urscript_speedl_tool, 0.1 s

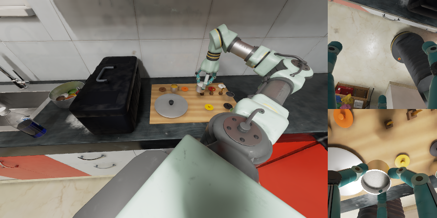R 238 382 542, 0 100 1, 67 0 -74, 47, tips 0 -37 147, 17 10 147, -34 18 147. L -499 112 110, 0 100 0, 67 0 74, 142, tips 0 82 147, 71 -41 147, -71 -41 147. Base. Head -48 48. Camera 548, 0 75 67, 100 0 0

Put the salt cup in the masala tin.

speedl(in_tool([-0.210, -0.042, -0.070, -0.05, -0.03, 0.10]), a=5) # right
rq_move(197) # right
set_thumb([0.000, 0.000, 0.000]) # right
set_index([0.000, 0.000, 0.000]) # right
set_middle([0.000, 0.000, 0.000]) # right
speedl(in_tool([0.000, 0.000, 0.000, 0.00, 0.00, 0.00]), a=5) # left
rq_move(0) # left
set_thumb([0.000, 0.000, 0.000]) # left
set_index([0.000, 0.000, 0.000]) # left
set_middle([0.000, 0.000, 0.000]) # left
set_base([0.000, 0.000, 0.00])
set_head([0.00, 0.00])
